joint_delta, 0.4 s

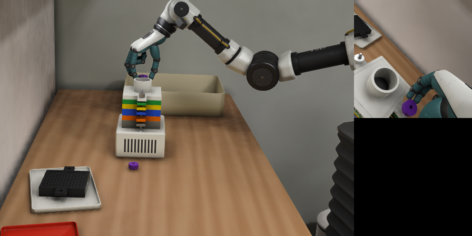R joints 65 28 66 28 -93 -14, 640 -454 209, 0 0 -100, 100 6 0, 32, tips 15 23 124, 24 70 125, 6 71 125, -10 41 65, -21 39 59. Torso joints 297. Base. Camera 948 1258 623, -23 -93 -30, -97 22 5

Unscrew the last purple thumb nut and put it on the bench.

R498390481109485934501t500500500i500500500m500500500r500500500l500500500 B500500500
